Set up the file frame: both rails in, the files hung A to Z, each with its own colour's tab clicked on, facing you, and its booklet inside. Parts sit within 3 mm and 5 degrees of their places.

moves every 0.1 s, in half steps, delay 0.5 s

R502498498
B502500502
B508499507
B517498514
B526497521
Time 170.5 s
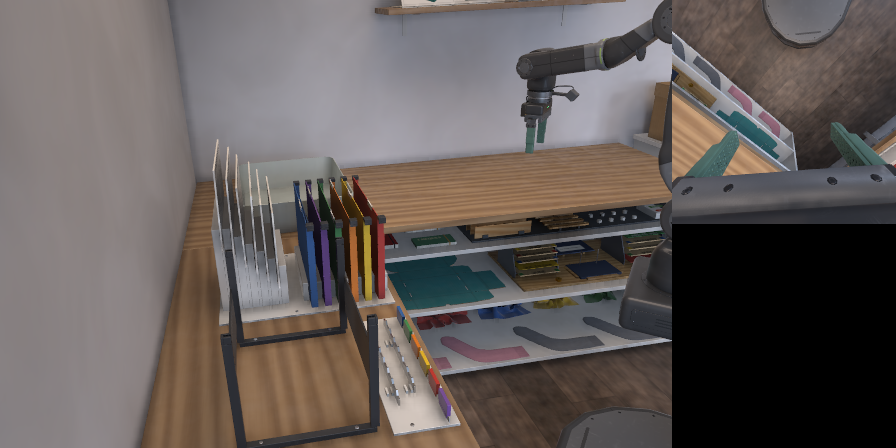C523 R641612637500600500447500415110e687523562

R496502503 B534497528
B541496535
B548496540
B554496545
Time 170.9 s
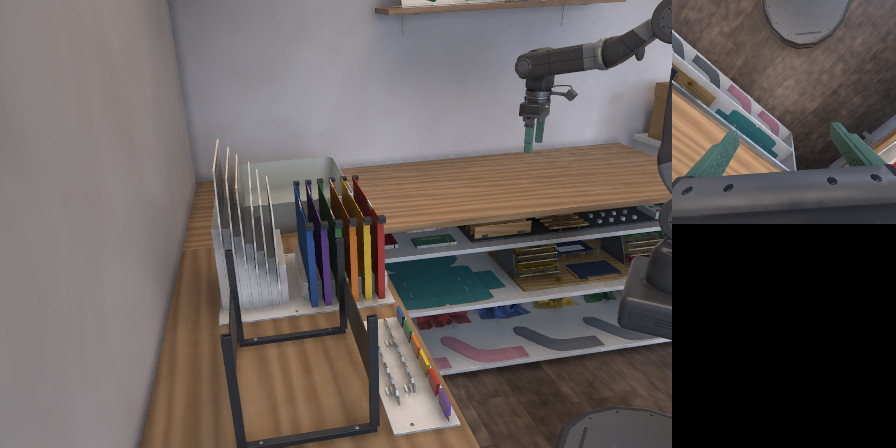C523 R637612637500600500449500414110e684523564

B560496550
B564495554
B568495557
R500500498 B570495559
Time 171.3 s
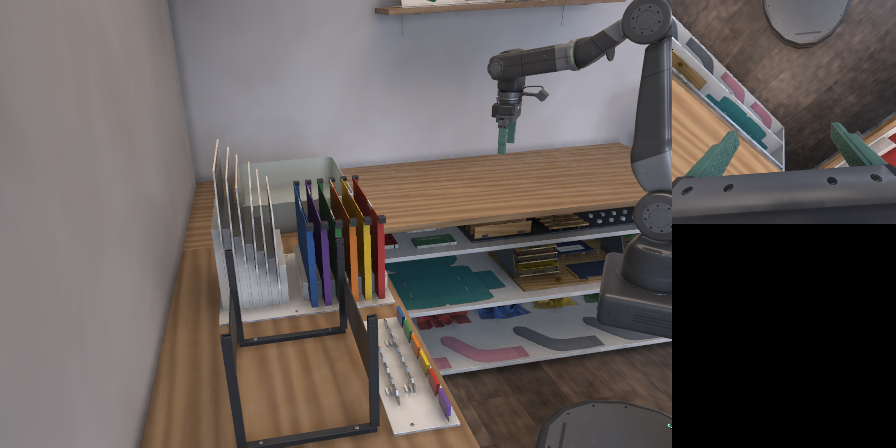C523 R617612639500600500456500410110e673523569

B572496560
B572496560
B571496560
B569495559
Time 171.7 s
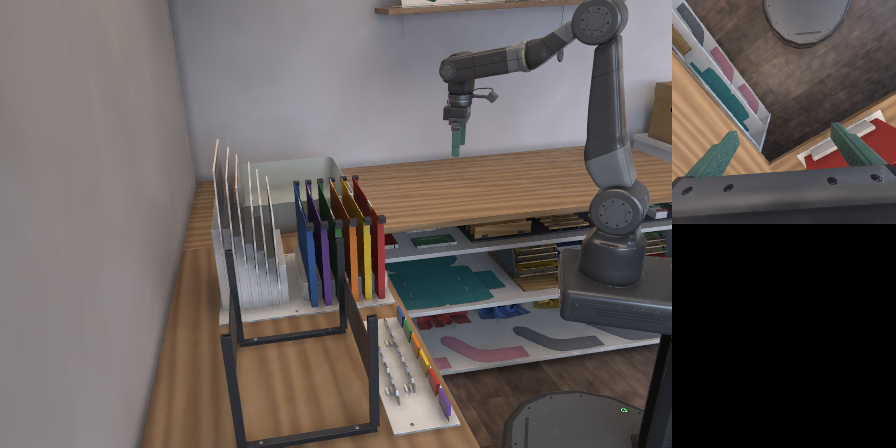C523 R582612638500600500470500405110e648523576

B567495557
B564495553
B559496549
B553496545
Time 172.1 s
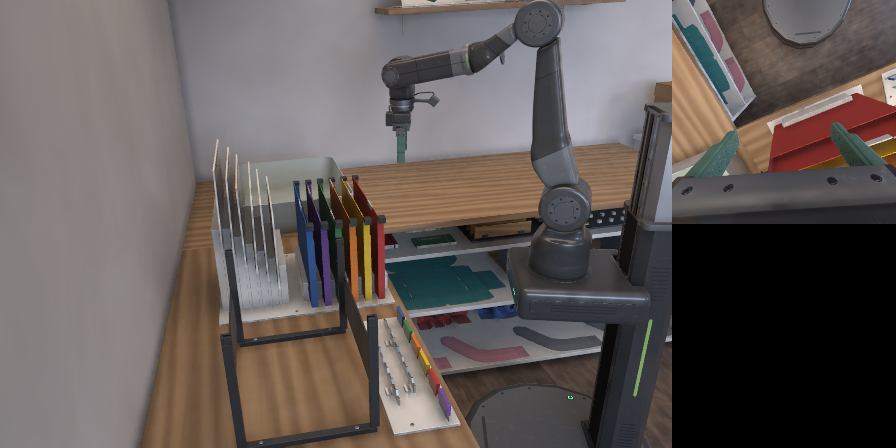C523 R535612627500600500489500401110e609523581

B547496540
B540497533
B532497527
B524498520
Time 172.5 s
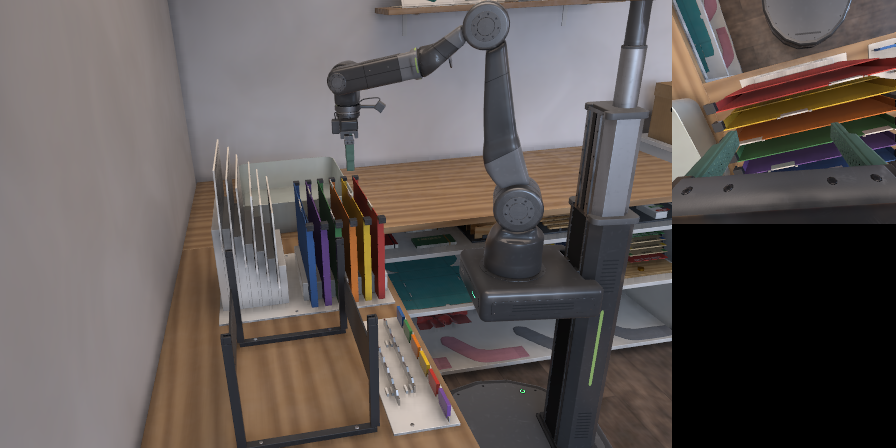C523 R504612615500600500504500400110e587523579

B515498513
B507499506
hold
hold
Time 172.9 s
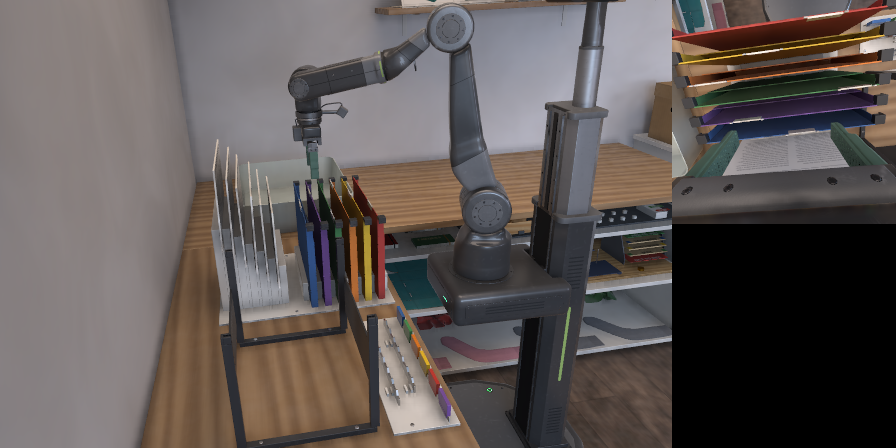C523 R481612601500600500515500401110e567523575

hold
hold
R516502487
R535504469
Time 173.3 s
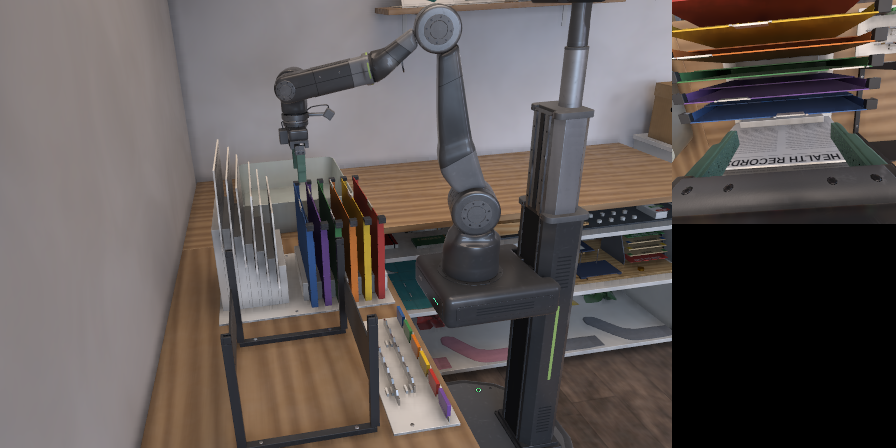C523 R475612597500600500518500402110e559523573

R557504448
R571508435
R578510429
R577512427
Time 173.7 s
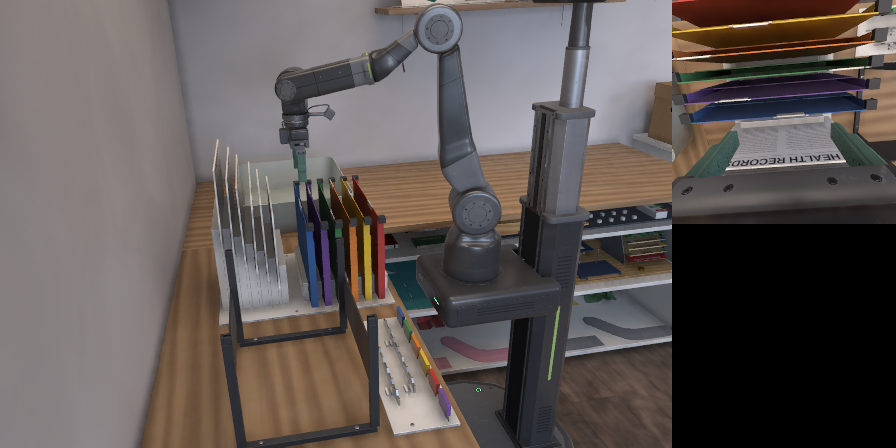C523 R475612597500600500518500402110e559523573

R579510427
R579510427
R577512427
R575512426
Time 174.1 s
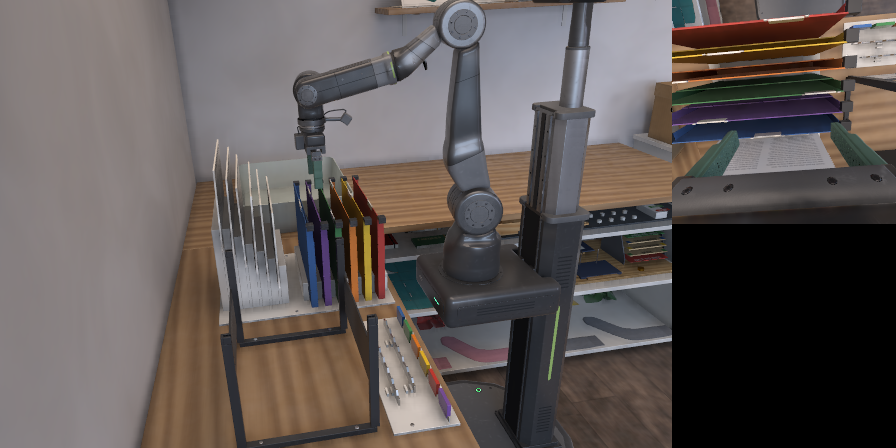C523 R487614586500600500518500402110e570521571

R572514422
R569516419
R560520415
R551524410
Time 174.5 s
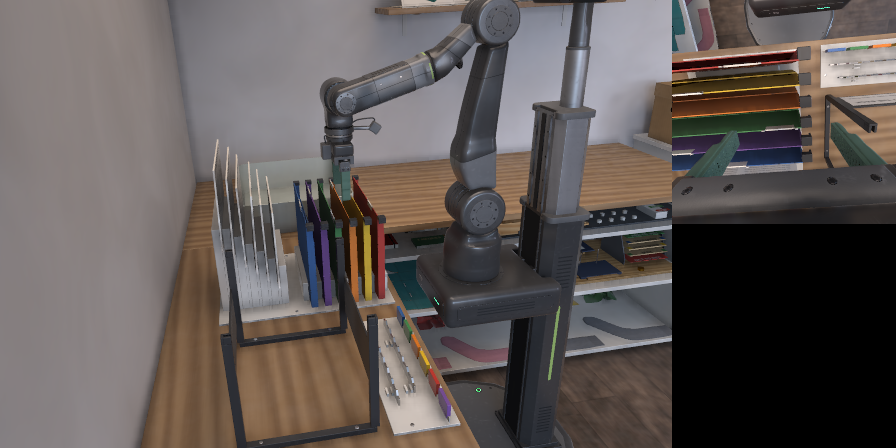C523 R504616570500600500518501402110e587520572

R542530406
R536534403
R527536401
R523536400
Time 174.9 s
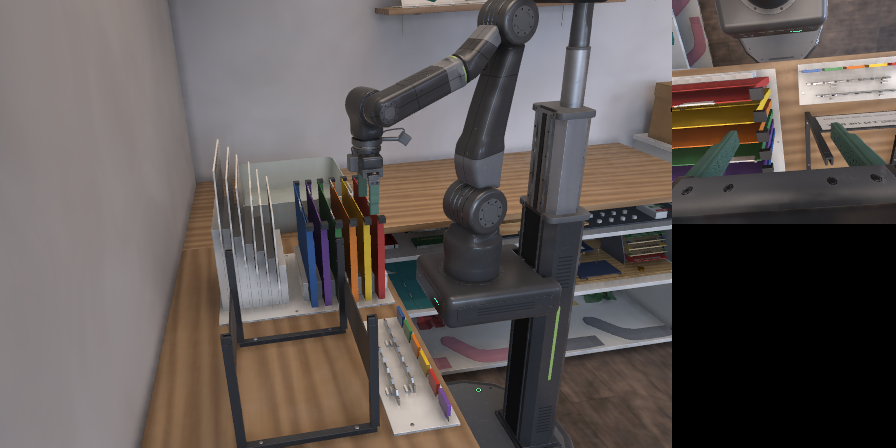C523 R519620554500600501518501402110e598522578

R521536400
R519536400
R519538400
R518536405
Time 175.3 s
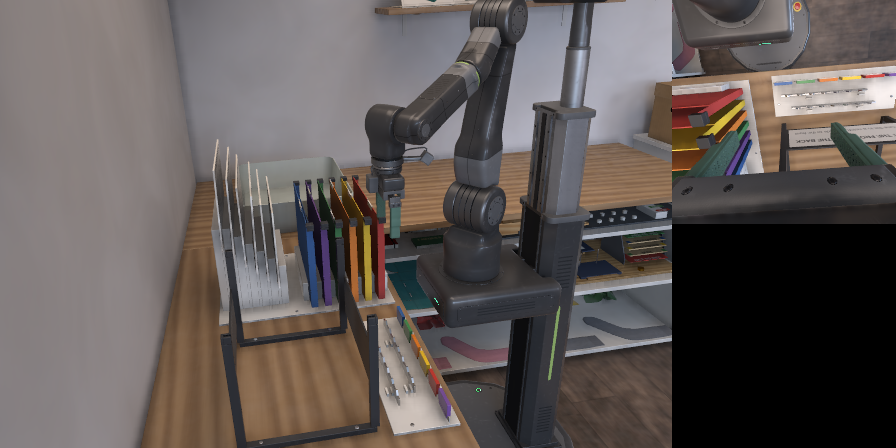C523 R529627532500600501518501402110e591521580

R515528422
R511520445
R504510471
hold
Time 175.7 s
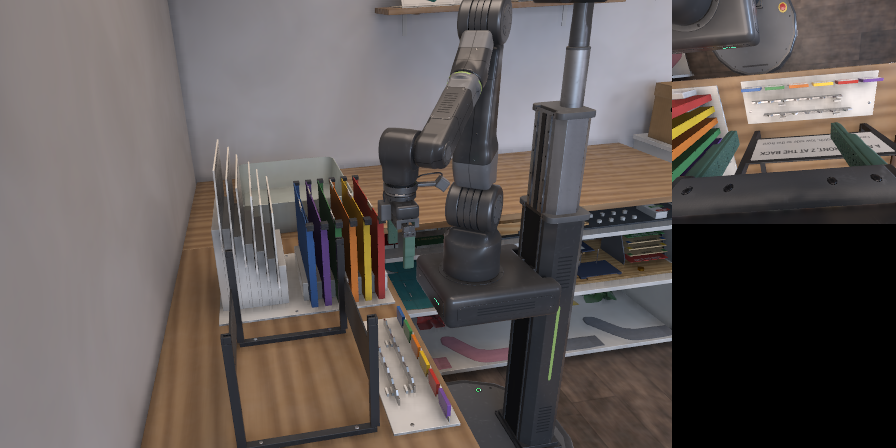C523 R533634514500600501518501402110e584520571

hold
R500500500
R500502500
R500510500e500510500
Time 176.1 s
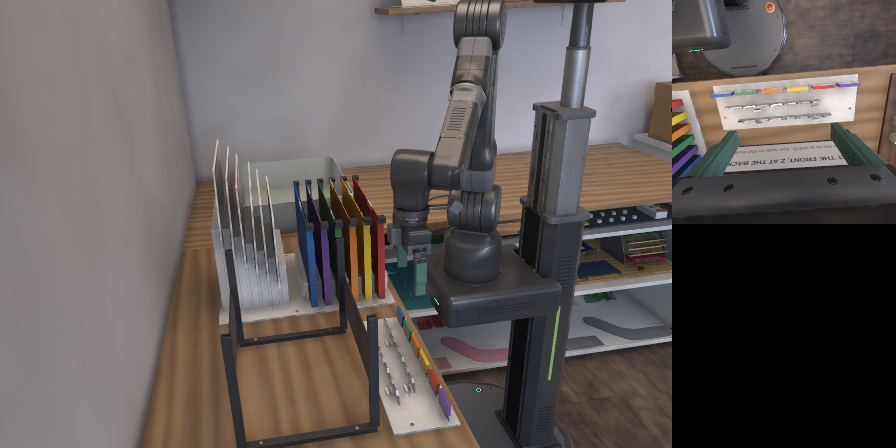C523 R536640499500600501518501402110e578521557

R498524502e500526500
R500540502e500538498
R500550502e497542495
R500548502e497542495
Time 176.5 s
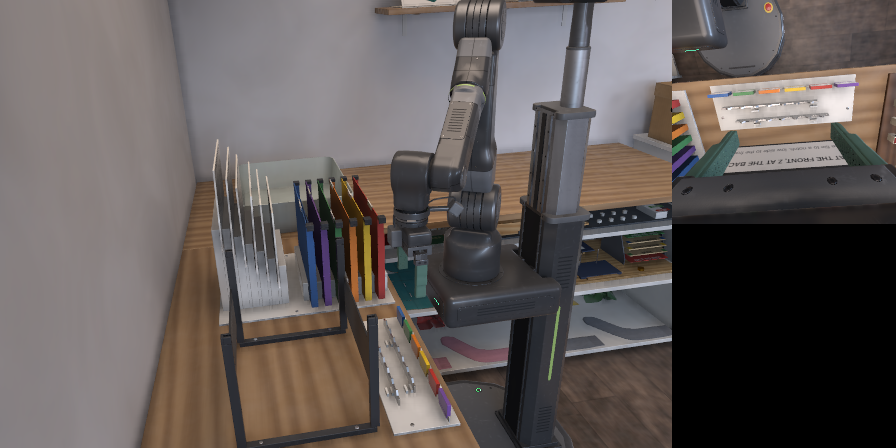C523 R536640499500600500518500402110e578522556

R498542502e500540498
R500534502e501540504
R500522502e504536511
hold
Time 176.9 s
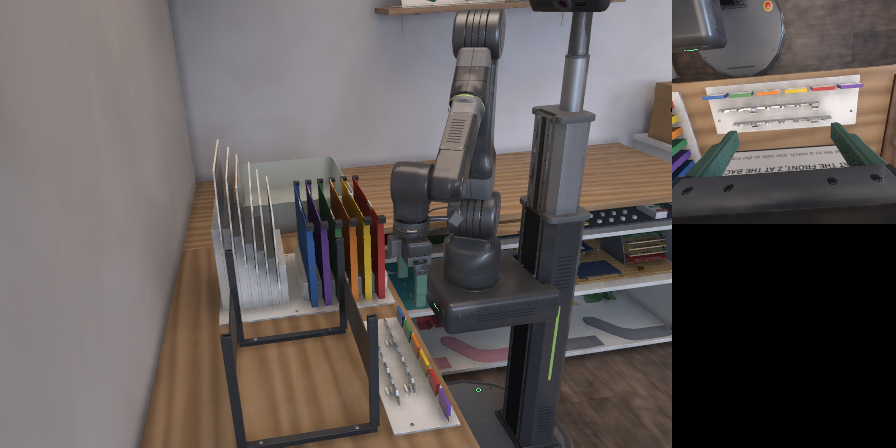C523 R536647499500600500518500402110e578526556

hold
hold
hold
hold
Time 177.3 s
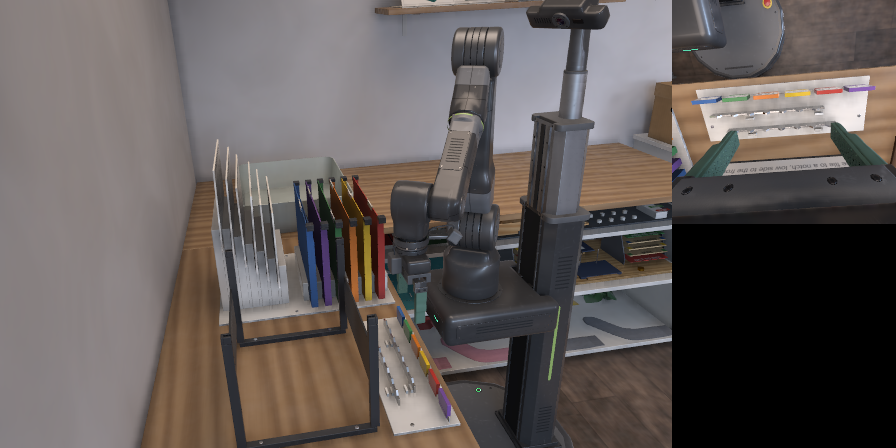C523 R536655499500600500518500402110e577535555

R498506509500484500460
R493514516500466500460
R491522524500448500460
R490526531500438500500
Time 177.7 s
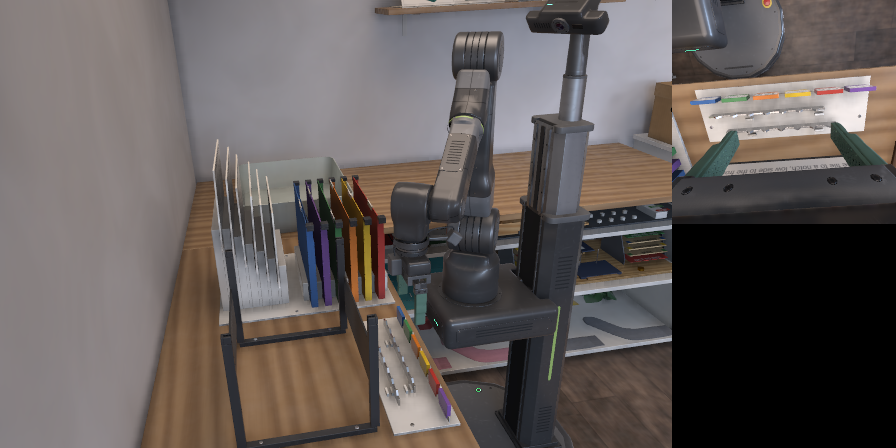C523 R536655499500600500518500402110e578537556

R488528533500434500460
R488528533500432500460
R488528531500430500460
R488528533500430500460
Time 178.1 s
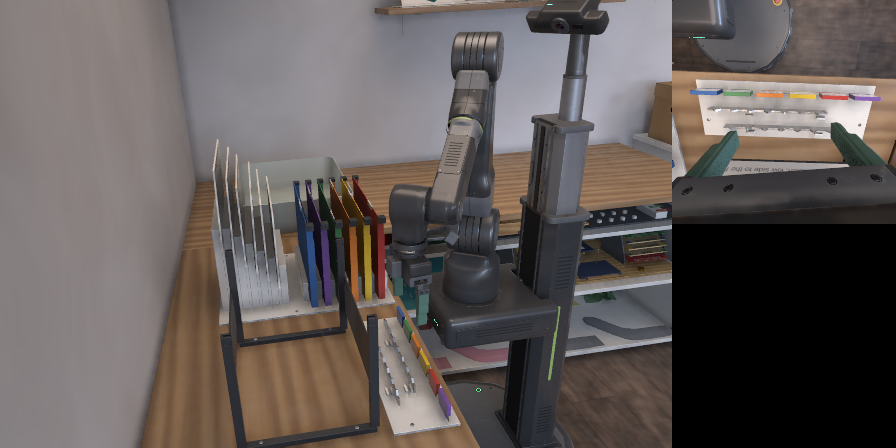C523 R535658501500600500539500408100e577537556

R488528533500432500460
R490528533500432500500
R490526531500430502500
R488526531500432502500
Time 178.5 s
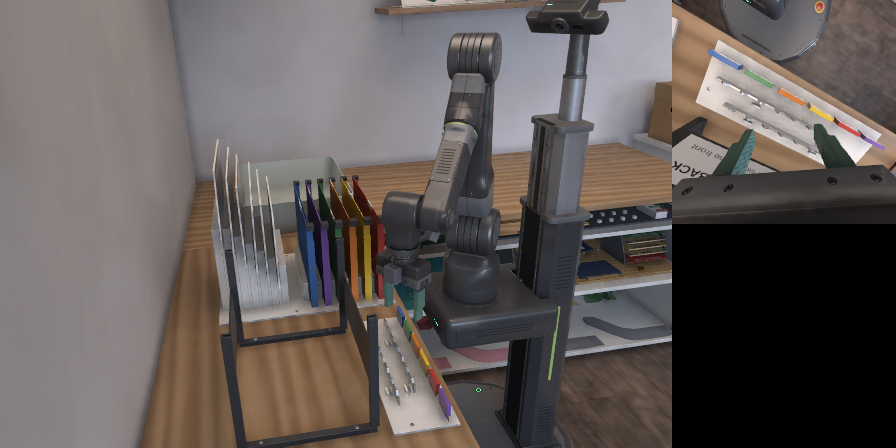C523 R533664507500600500574500433069e576538555

R491522526500442500500
R494518522500456500500
R496510511500476500500
R499502504500492500500
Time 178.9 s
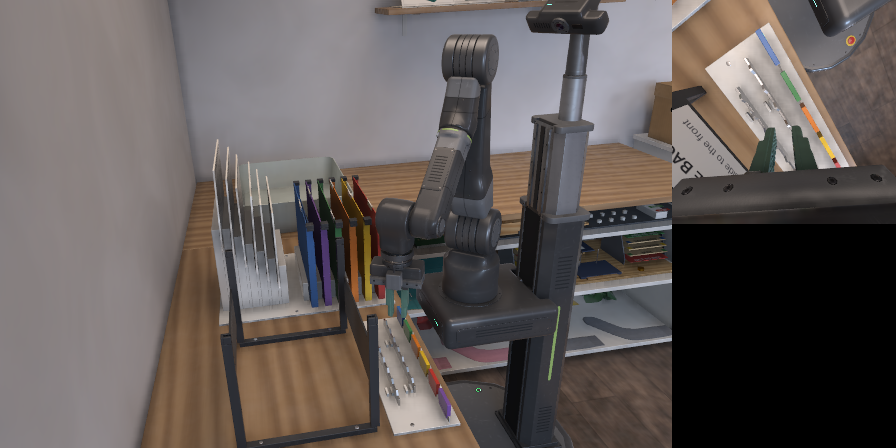C523 R531670514501600500597499478018e573538553

hold
hold
R500500502
hold
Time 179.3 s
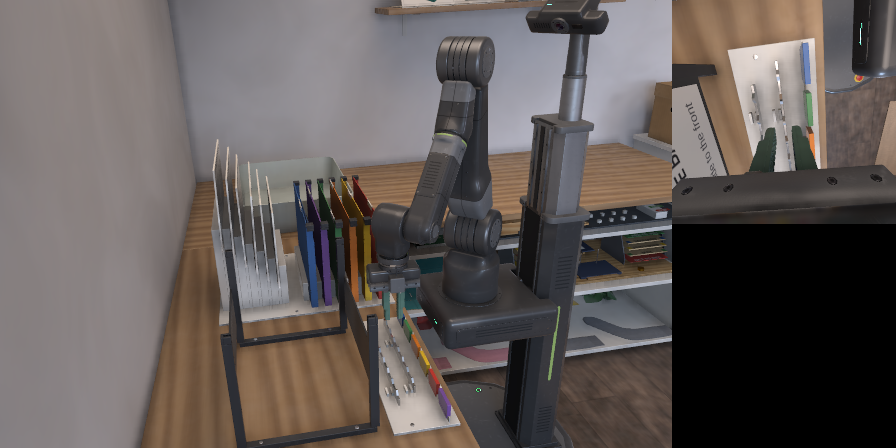C523 R529674519500600500599500516018e570539551

hold
R500500502
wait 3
R502510489
R505524473
R508540458
R509550451
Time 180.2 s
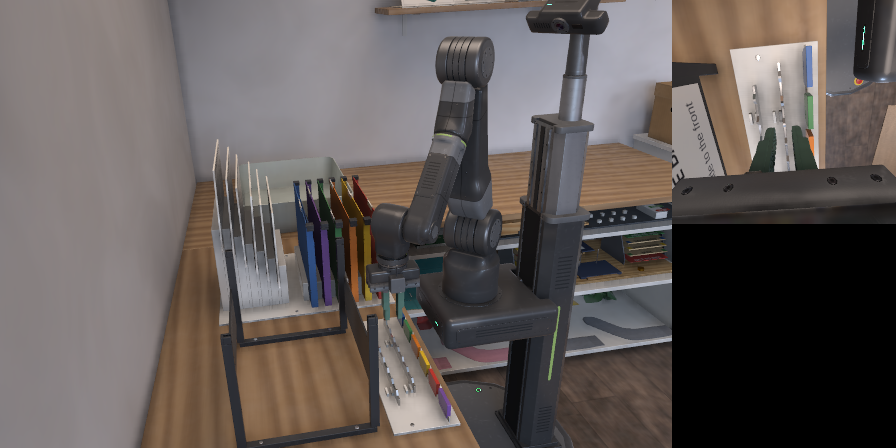C523 R529674519500600500599500517018e570539551

R507552462
R504548477
R502540491
R500532500
R500516502
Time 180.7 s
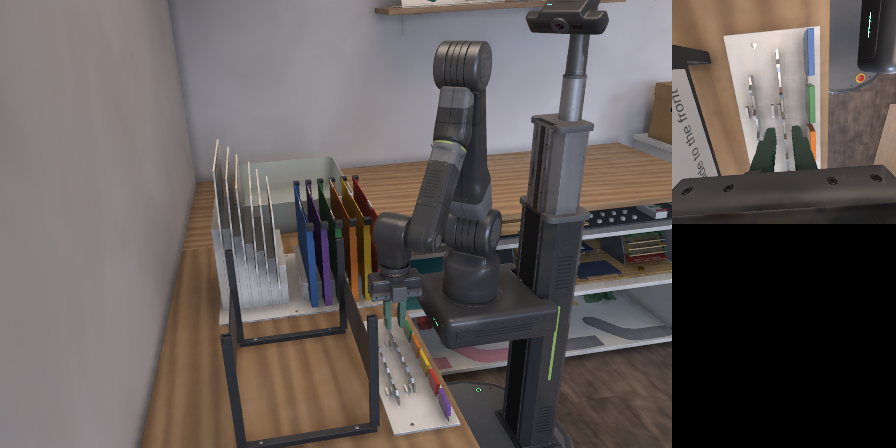C523 R530679514500600500599500517018e567541543

R500504502
hold
hold
R500500502500500500482
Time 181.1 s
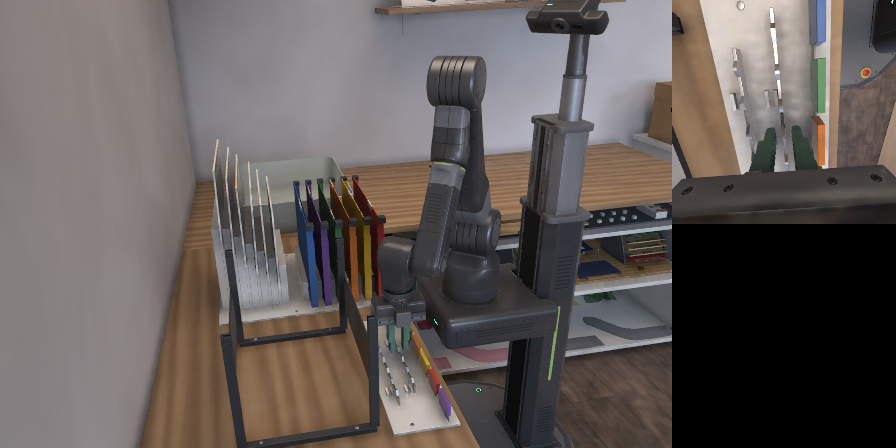C523 R531689508500600500599500517018e562547530

hold
hold
hold
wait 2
R500490502
